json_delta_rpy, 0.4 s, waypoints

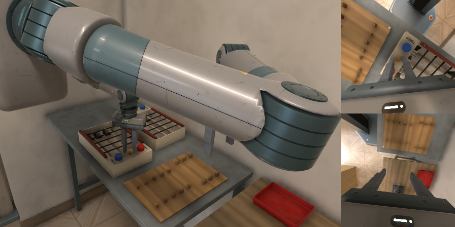R 444 -382 300, 0 0 -100, 100 0 0, 88. L 391 26 77, 0 0 -100, -65 76 0, 29. Base. Camera -103 -767 725, 60 66 -45, 76 -65 5

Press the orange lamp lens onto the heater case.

{"right": {"position": {"x": -0.2, "y": 0.1, "z": 0.1}}, "left": {"position": {"x": 13.8, "y": 58.6, "z": 57.9}, "rotation": {"roll": 0.1, "pitch": 0.0, "yaw": 0.0}, "grip": 0.40}}
